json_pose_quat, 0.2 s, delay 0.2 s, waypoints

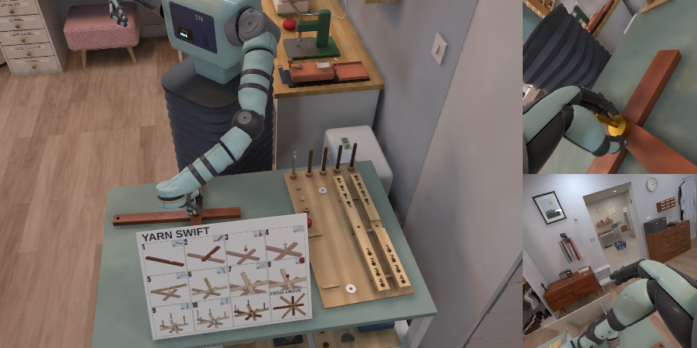R 343 71 596, -2 91 -41, 100 4 4, 81, tips 13 -10 103, 18 89 104, 3 90 105. L 437 271 35, 0 1 -100, 93 37 0, 27, tips 12 -20 104, 22 -60 105, 5 -58 105. Base. Camera 1091 1012 1185, -56 -41 -72, -59 81 -1
{"right": {"position": [0.343, 0.071, 0.596], "rotation": [0.377, -0.575, -0.614, -0.388], "gripper": 0.081, "thumb": [0.013, -0.010, 0.103], "index": [0.018, 0.089, 0.104], "middle": [0.003, 0.090, 0.105]}, "left": {"position": [0.437, 0.271, 0.035], "rotation": [0.002, -0.560, -0.828, -0.003], "gripper": 0.027, "thumb": [0.012, -0.020, 0.104], "index": [0.022, -0.060, 0.105], "middle": [0.005, -0.058, 0.105]}, "base": [0.000, 0.000, 0.000]}

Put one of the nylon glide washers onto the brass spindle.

{"right": {"position": [0.342, 0.071, 0.596], "rotation": [0.376, -0.575, -0.613, -0.389]}, "left": {"position": [0.436, 0.271, 0.036], "rotation": [0.002, -0.560, -0.828, -0.002], "gripper": 0.035, "thumb": [0.012, -0.017, 0.105], "index": [0.020, -0.062, 0.105], "middle": [0.005, -0.061, 0.106]}}
